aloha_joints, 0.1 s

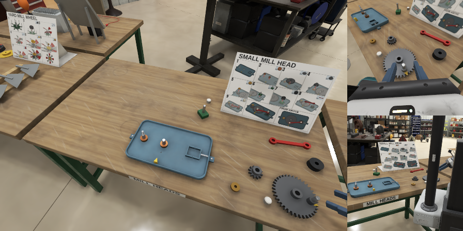R joints 3 30 120 -121 -64 -148, 479 147 97, -14 78 -61, 98 18 0, 46. Torso joints 500. Base. Head 65 49. Camera -44 221 669, 28 60 -75, 91 -42 0
[0.059, 0.531, 2.093, -2.113, -1.118, -2.583, 0.42, 0.500, 0.000, 0.000, 0.000, 1.139, 0.850]

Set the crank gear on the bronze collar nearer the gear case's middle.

[0.053, 0.574, 2.037, -2.198, -1.199, -2.612, 0.42, 0.500, 0.000, 0.000, -0.001, 1.139, 0.850]
